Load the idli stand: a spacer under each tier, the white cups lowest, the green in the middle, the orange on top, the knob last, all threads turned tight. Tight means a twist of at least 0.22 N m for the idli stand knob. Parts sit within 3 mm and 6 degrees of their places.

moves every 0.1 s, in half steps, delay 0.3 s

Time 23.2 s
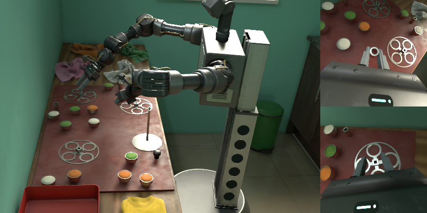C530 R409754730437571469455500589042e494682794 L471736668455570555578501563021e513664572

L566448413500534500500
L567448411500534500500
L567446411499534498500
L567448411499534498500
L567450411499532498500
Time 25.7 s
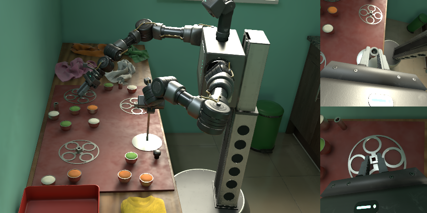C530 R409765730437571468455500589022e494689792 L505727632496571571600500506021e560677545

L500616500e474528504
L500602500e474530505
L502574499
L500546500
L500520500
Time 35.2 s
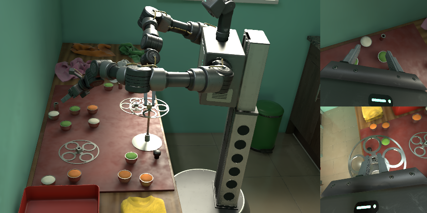C530 R505720628505571429400500493022e499657739 L407736669437571531544500590073e492673602

R501606502e490568491
R501604502e493568488
R500590500
R500562500
R501540502
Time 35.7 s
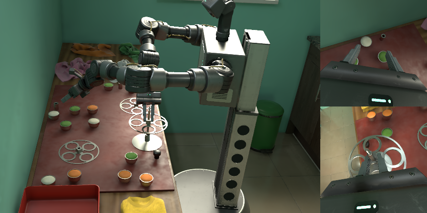C530 R505743628505571429400500493022e496672736 L407737669437571531544500590073e492673602

R501516502
R501506502
hold
hold
R500500500500500500513 L492508501
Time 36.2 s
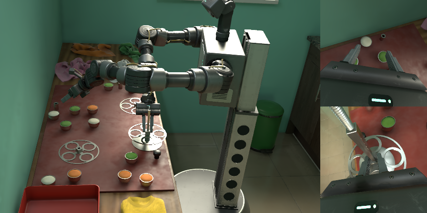C530 R505752628505571429400500493022e496679735 L407736669437571531544500590073e492673602

L477518502
L456538504
R501496502 L437554503
R499486503 L426568502
R498474505500502500500 L426564502
R496462517500508500500 L441550503501500502500
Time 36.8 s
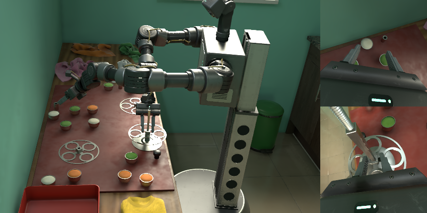C530 R505752628505571429400500493035e496679735 L400743669437571531544500590073e489678608

R494458530500516500500 L463532503
R487470550500526500500 L481514501
R482490567500534500500
R477502579500540500500
R476506584500542500538
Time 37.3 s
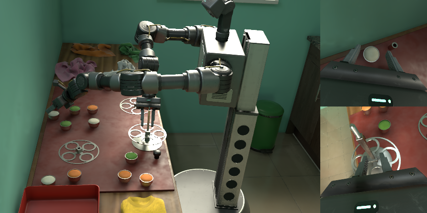C530 R504745634498571429400500503035e495673740 L388754670437571531544500590073e486687621

R477508586500542500500e493486543
R479508585500544500500e496480536
R479508585500544500500e499476526
R477506586500544500500
R478508588502542499500
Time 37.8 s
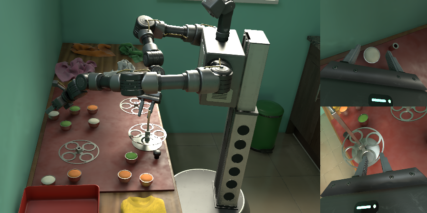C530 R498746654474570434407500536049e492670752 L387754670436571531544500590073e486688621

R478508588502542499500
R478508588502544499500
R479510587502544499500e516456468
R479508587503544501500
R480508589503544501500
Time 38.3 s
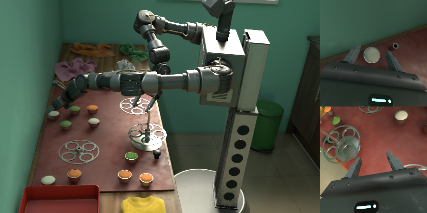C530 R493748675453571447426501567073e493664755 L387754670436571531544500590073e486687621

R479508591502544499500
R479508591502544499500
R479508591502544499500
R479506591503544501500e527476443
R482508593503546501500e523482448
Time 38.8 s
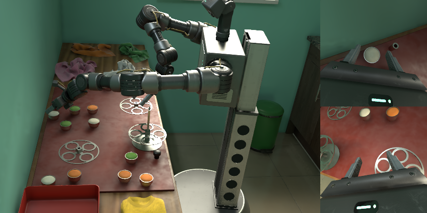C530 R488749696438571467454501589073e498655745 L388754670436571531544500590073e486688621

R482508593503544501500e519488459
R482508593502546499500
R482506593502544499500
R484508594502546499500
R486508593503544501500
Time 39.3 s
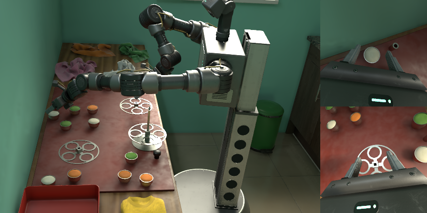C530 R484751718430571491488501599073e502651737 L388754670436570531544500590073e486687621

R487508590501544502500
R487506590500544500500
R488506586500542500500
R488506577502536499500
R492504559502526499500e496498523
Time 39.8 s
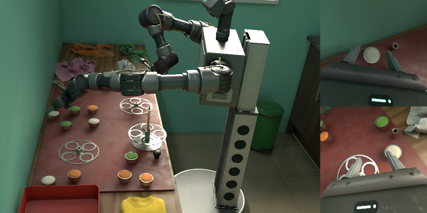C530 R480753740431571517524501597073e500652740 L388754670436571531544500590073e486687621

R494502536500518500500e497496516
R498500518
hold
hold
hold
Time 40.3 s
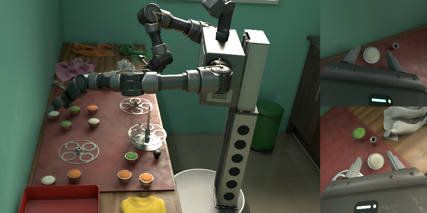C530 R479754752436571531543500590073e499652745 L387754670436571531544500590073e486688621

R501514497 L500514500
R501528497 L501528502
R502538499 L501540502
R500536500 L500538500
R502524499 L500524500
hold
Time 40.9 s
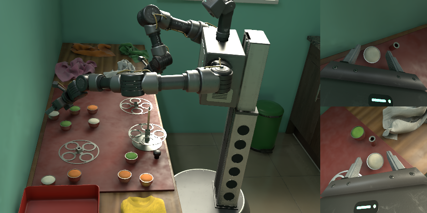C530 R479757752436571531544500590073e497656744 L388757670436570531544500590073e486690622

L502500499
R501500502500500500470 L502500499500500500470
R500500500
hold
hold
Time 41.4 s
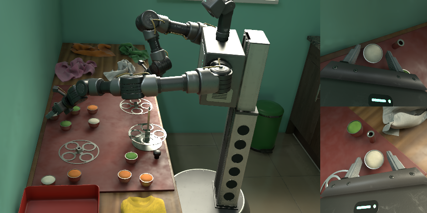C530 R479761752436571531544500590073e496660744 L388761670436570531544500590073e486693622

hold
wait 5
R500498500 L501496502
R500490500500496500500 L503486501500502500500
R501478497500490500500 L504470500500506500500
R503462490500480500500 L520446490500512500500
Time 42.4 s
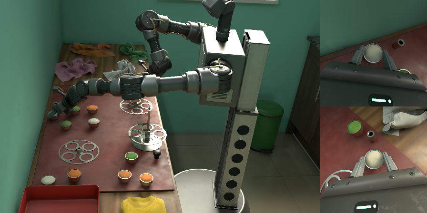C530 R479761752436571531544500590052e496660744 L388761670436571531544500590051e486693622

R503450480500470500500 L539432483500520500500
R505448462500462500500 L568440466500522500500
R509454445500458500500 L595462451500524500500
R513468427500456500500 L611478443500524500500e555466368
R514480413500458500500 L614486440502524499500e561472379
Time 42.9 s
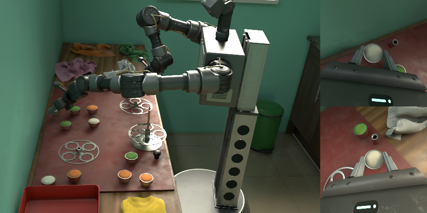C530 R479754750433571521530500595052e498651747 L392751668439571537552500585051e488684611

R518488406500458500500 L615490442501524497500
R520492405500456500500 L617492441501524497500
R521492402498456501500e501502497 L617490443499524498500
R519494403498456501500e497506510 L617490441500524500500
R521492402498456501500e490512523 L617492441500524500500
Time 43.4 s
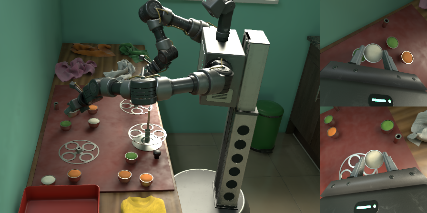C530 R482748733430571499499500600052e500647746 L415747656446570546566500575051e499678586

R522492404500456500500e481522541 L617490441502524499500
R522494406500456500500e479530546 L617490441501524497500
R523494403499456498500 L617490441499524498500
R524492405497456499500 L617492441499524498500
R523492403497456499500 L619492440500524500500
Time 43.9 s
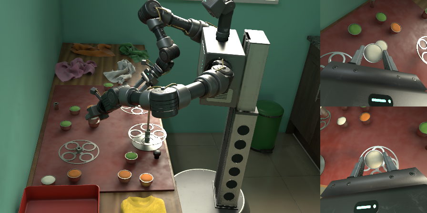C530 R487746707435571472459499591052e498651751 L446744640457570557580500560051e524677561

R524494405498456501500 L617492441500524500500
R525492403498456501500 L619490440500524500500
R526492405500456500500 L617490443501524497500
R525492407499456498500e491542505 L620492450501524497500
R527492407499456498500 L618496468499522498500
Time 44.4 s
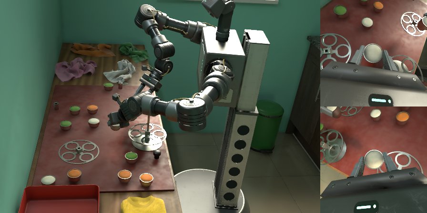C530 R493744684450571451430500571052e493663760 L473742626469571563590501544051e550680547

R527492407497456499500 L611500488500522500500
R529494408498456501500 L586502502500516500500
R526494409497458499500 L556502507499512498500
R525494414499460498500 L528502506499506498500
R522494423499462498500
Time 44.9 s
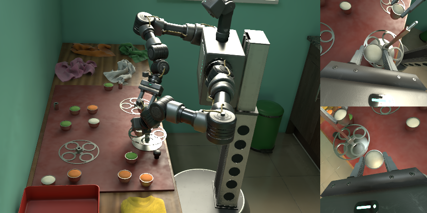C530 R499742661470571436409500542052e491672758 L500741617480571568596501527051e572686543

R519496444500472500500
R514498463500482500500e504502477
R506498483e503496486
R502498495500496500500e502496493
Re500500500
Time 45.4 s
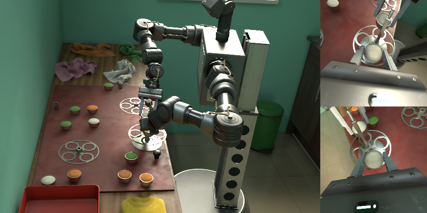C530 R504741643490571430401500514052e492675749 L506741618483571569597500523051e574687543

hold
hold
R499512503 L500512500
R499524503 L500524500
R499536503 L498534501
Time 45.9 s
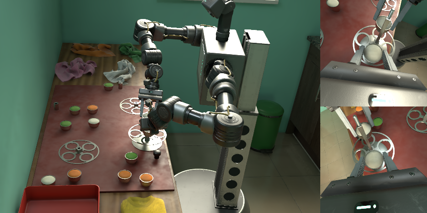C530 R504741642493571430401500511052e493675748 L506741618483571569597500523051e574687543

R500538500 L498536501
R500534500 L500532500
R500526500 L502526499
R501522502 L503522501
R503518501 L501520502
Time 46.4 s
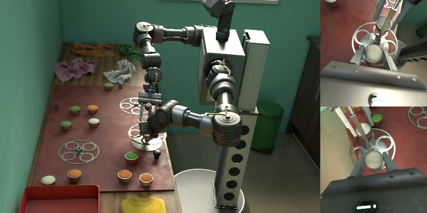C530 R504748642493571430401500511052e492681748 L505748618484571569597500523051e573687543

R501512502 L500512500
hold
hold
hold
hold
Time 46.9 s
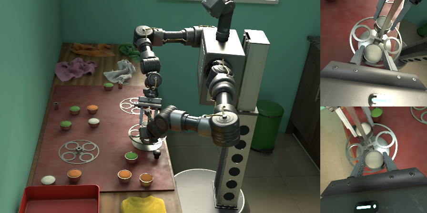C530 R504752642493571430401500511052e492684748 L505752618484571569597500523051e572687543

hold
R500500500500500500512 L500500500500500500512
hold
hold
hold
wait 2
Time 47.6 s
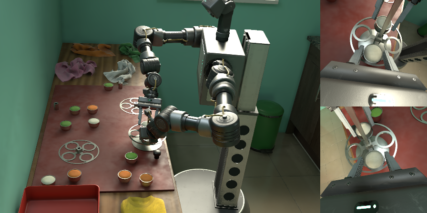C530 R504752642492571430401500511064e492684748 L505752618483571569597500523063e572687543

R501494502 L501492502
R501482504 L498480501
R501466515 L492466497500494500500
R501452532500502500500e496458529 L483458489500488500500
R490454540500504500500e496456540 L467464480500478500500e511504500
R467470536500508500500e495470538 L450480470500470500500e506508500
R436494524500514500500e497490531 L438498461500462500500
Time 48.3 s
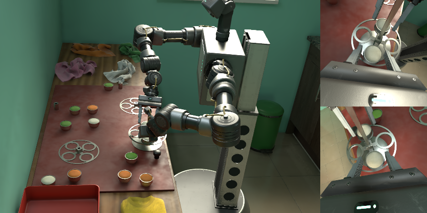C530 R504748644492571430401500511064e492679751 L504748618482571568597500526063e574687543

R406510516500522500500 L432506455500458500500
R387518513500526500510 L431508453500456500510
R379522514500528500500 L431506453500456500500
R379522514500528500500 L434506455500456500500
R379522514498528501500 L433506453500456500500
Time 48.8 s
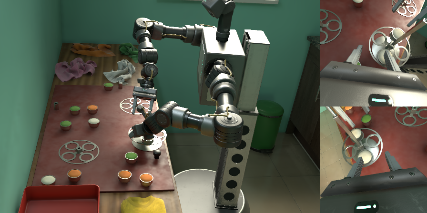C530 R494744650486571431402500520064e491676757 L493745610466571562588500548063e574687543

R378522512498528501500 L433506453500456500500
R379522514500528500500 L433506453498456501500
R383520514500526500500 L433506453499456503500
R390520514501526502500 L434506450499456503500
R412516512501520502500 L436508449500456500500
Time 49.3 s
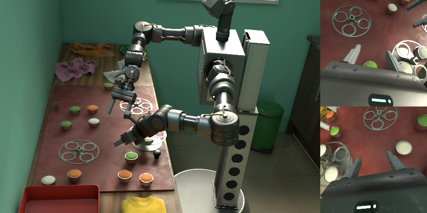C530 R464749653471571435409501542074e491682758 L477747599447571546564499576073e570686543

R440512506501514502500 L437506451500456500500
R467506504500508500500 L437506451500456500500
L437504451498456501500e444484515
R496498501 L437504451498456501500e438480517
L439504452498456501500
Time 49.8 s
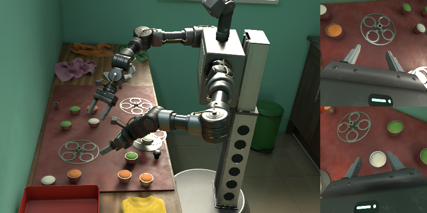C530 R440754656459571442419500558074e492687751 L459749586433571521529499596073e559684545

L439506451500456500500
L440508450500456500500
L440506450500458500500
L441506452498456501500
L441506452498456501500
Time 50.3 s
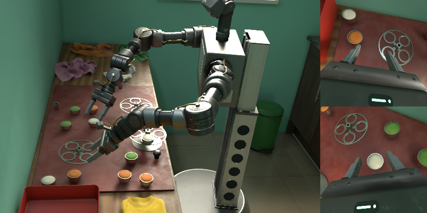C530 R439754656459571443419500559074e492687751 L444750574430571495493500600073e544680550

L441506452500456500500
L441506452500456500500e415494553
L443506451499456498500e413492563
L443506451497456499500e411502570
L444506453499456498500
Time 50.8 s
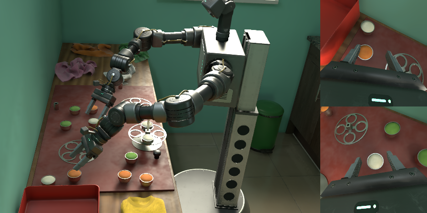C530 R439754656459571443419500559074e492687751 L429752562436571471458499591073e525678560

L447506456500458500500
L450506457500460500500
L461504465498468501500
L472502476498476501500
L486502486499486498500
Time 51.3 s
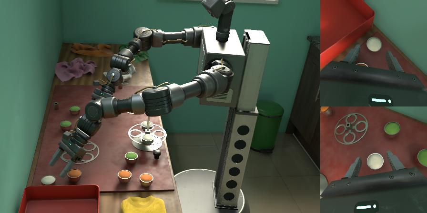C530 R439754656459571443419500559074e492687751 L415753551450571450429500570073e505681578

hold
L499500498
hold
hold
hold
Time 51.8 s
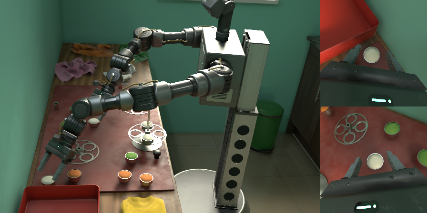C530 R439754656459571443419500559074e492687751 L410754546459571443419500559073e498686589

hold
L501498502
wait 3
R500514500
R500528500
R500538500
R500534500
R501524502
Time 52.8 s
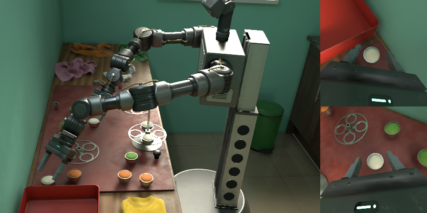C530 R439755656459571443419500559074e492689751 L410754546459571443419500559073e498685589

hold
hold
R500500500500502500470
R500500500
hold
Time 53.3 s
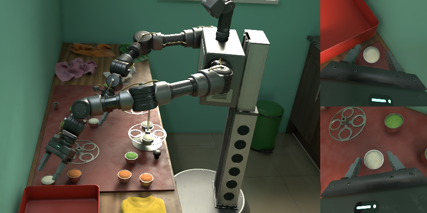C530 R439761656459571443419500559074e492692750 L410754546459571443419500559073e498685589

hold
hold
hold
hold
hold
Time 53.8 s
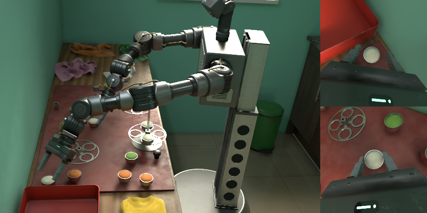C530 R439761656458571443420500559051e492692750 L410754546459571443419500559073e498685589

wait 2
R502496499
R502484499500496500500
R504468500498492501500
R516440498500486500500e496450517
R535420495500480500500
R566416492500476500500
R596434487500472500500
R618458485500472500500
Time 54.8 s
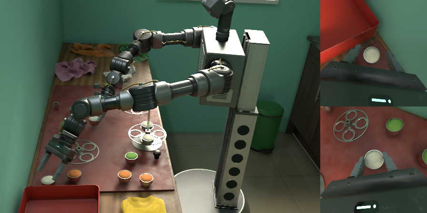C530 R440756656461571441417500556051e492688752 L410754546459571443419500559073e498685589

R628476484500474500500
R632486482500476500500
R632490482500476500500
R630490483499474498500e502482495
R633490484499474498500
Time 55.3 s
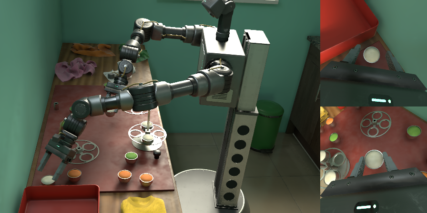C530 R462742653473571434407500537051e491676758 L410754546459571443419500559073e498685589

R633490484500476500500
R632490480500476500500
R625496468500476500500
R614504451502476499500
R585510430500476500500
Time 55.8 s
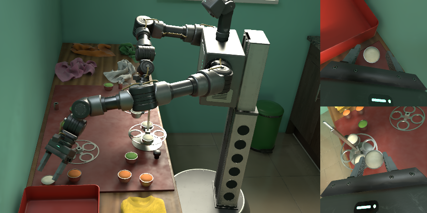C530 R497739648488570430401500516051e492672755 L410754546459571443419500559073e498685589

R552512418500478500500
R524510429499484498500
R511506451499490498500
R502502478
R502500493
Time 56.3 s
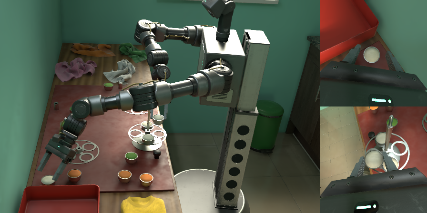C530 R518741634502571429400500497051e495675738 L410754546459571443419500559073e498685589

hold
hold
hold
R501512502 L500514500
R499524503 L501526502
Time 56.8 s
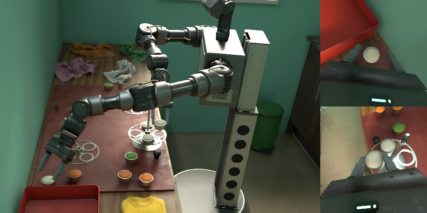C530 R519741629505571429400500494051e496676735 L410754546459571443419500559073e498685589

R499534503 L501538502
R498536501e500522494 L500536500499500503470
R501534502e500516496 L502524499
R503528501e500518494 L502508499
R503522501
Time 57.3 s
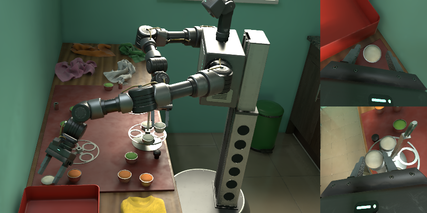C530 R518747629505571429400500494051e496680735 L410760546458571443419500559073e497689590

R500518500
hold
hold
hold
hold
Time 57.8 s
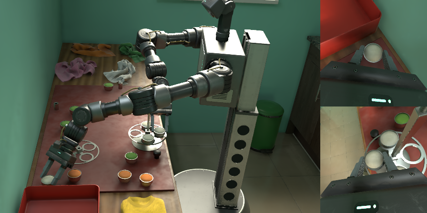C530 R519752629505571429400500494051e496683735 L410761546458570443419500559051e498690589

hold
R501500502500500500510 L501486502500498500500
R501500502500500500508 L503470503500494500500
L513446512500488500500
R501498502 L530434527500484500500
R501486502 L554442552500480500500
R500474504500502500500 L573462573501478497500
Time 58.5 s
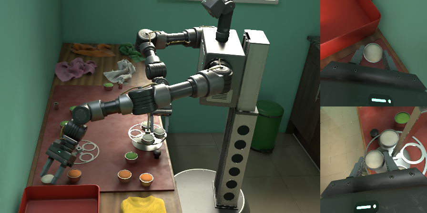C530 R519752629505571429400500494061e496684735 L411758547459571442418500557051e498687589

R492462518501508502500 L585480583499478498500e508470493
R482460537501514502500 L587486589499480498500e500470504
R469470565500524500500 L588488593500480500500e487442528
R459490588500534500500 L588490593501480497500e478416555
R453502601500540500500 L592490591499478498500e475402576
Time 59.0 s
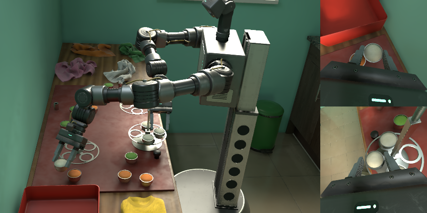C530 R518747631502571429400500497059e495679738 L425748561469571436410499544051e500678585

R450506606500542500484 L594490591499478498500e477408586
R450508606500540500500 L595490588499476498500e478426589
R450510606500542500500 L595492588501476497500e483438590
R450510606500542500500 L593490589501478497500e485448591
R450510606500542500500 L592490589499478498500e489454590
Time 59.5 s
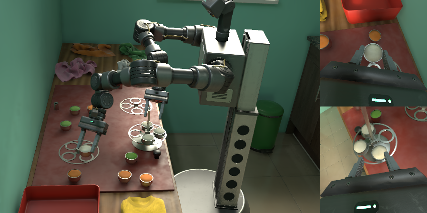C530 R507745653482571432403500526050e491675755 L446746583478570432404499529051e495658601

R449508609500542500500 L592490591499478498500e493454599
R449508609500542500500 L592492591499478498500e497458604
R451508608502542499500 L592490591499478498500e503458604
R452510610502542499500 L592490591501478497500e506468596
R451508608503542501500 L586492585501480497500e511470592
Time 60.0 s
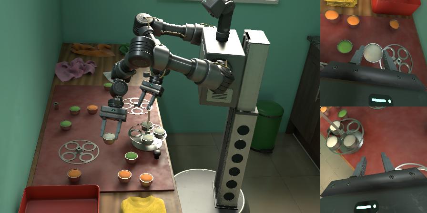C530 R495748679459570441418501557043e491671769 L468743604491571430401499512051e493646624

R451508608501542502500 L578494577501482497500e514472582
R451508608501542502500 L560494556499486498500e511482562
R453510612500542500500 L540496538499490498500
R453510612502542499500 L520500520
R453508612502542499500e511476528
